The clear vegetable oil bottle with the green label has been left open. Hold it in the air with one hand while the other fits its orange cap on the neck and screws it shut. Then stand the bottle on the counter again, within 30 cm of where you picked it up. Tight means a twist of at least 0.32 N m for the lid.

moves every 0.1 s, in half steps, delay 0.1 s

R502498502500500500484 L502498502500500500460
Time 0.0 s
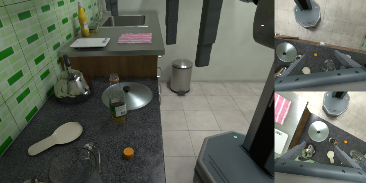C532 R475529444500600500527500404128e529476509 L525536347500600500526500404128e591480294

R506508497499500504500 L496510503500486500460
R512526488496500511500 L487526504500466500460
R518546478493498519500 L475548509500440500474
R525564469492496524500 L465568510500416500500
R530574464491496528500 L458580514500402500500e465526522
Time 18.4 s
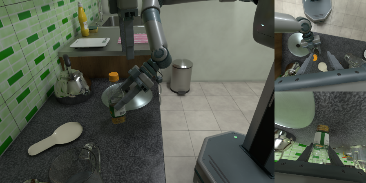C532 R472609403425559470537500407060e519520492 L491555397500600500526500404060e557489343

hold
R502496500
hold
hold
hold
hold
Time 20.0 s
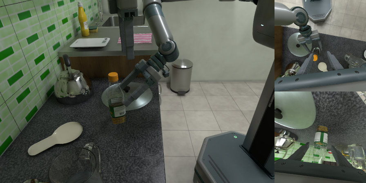C532 R481602407425559470537500407096e519516496 L491555397500600500526500404060e557489343

R569446524e502470512
R541466515
hold
hold
hold
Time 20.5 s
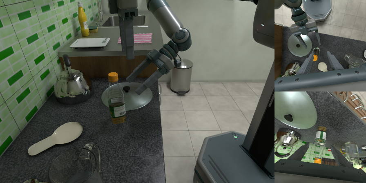C532 R491594411425559471536500407096e520511500 L491555397500600500526500404060e557489343

hold
hold
hold
hold
hold
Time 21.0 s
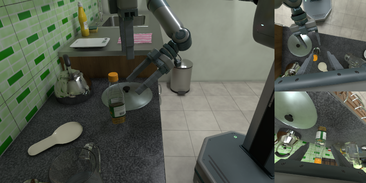C532 R492594411425559471536500407096e520511500 L491555397500600500526500404060e557489343

hold
hold
hold
hold
hold
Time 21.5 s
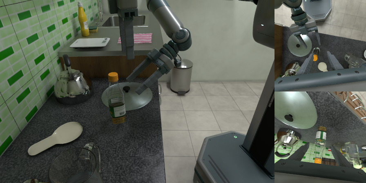C532 R492594411425559471536500407096e520511499 L491555397500600500526500404060e557489343

done
